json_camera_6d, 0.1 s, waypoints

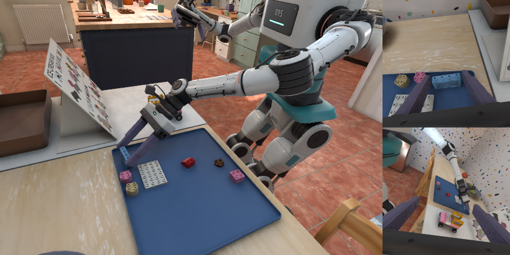R -2 -426 968, 15 80 -59, -85 -20 -49, 128. L -200 80 664, -68 73 1, -53 -50 68, 75. Camera 1233, 5 -82 -57
{"right": {"position": [-0.002, -0.426, 0.968], "rotation": [0.509, -0.570, -0.645, -0.848, -0.202, -0.490], "gripper": 0.128}, "left": {"position": [-0.200, 0.080, 0.664], "rotation": [-0.507, -0.458, -0.730, -0.529, -0.504, 0.683], "gripper": 0.075}}

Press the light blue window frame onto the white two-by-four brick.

{"right": {"position": [-0.002, -0.426, 0.968], "rotation": [0.509, -0.570, -0.645, -0.848, -0.202, -0.491], "gripper": 0.128}, "left": {"position": [-0.199, 0.079, 0.664], "rotation": [-0.507, -0.458, -0.730, -0.528, -0.504, 0.683], "gripper": 0.075}}
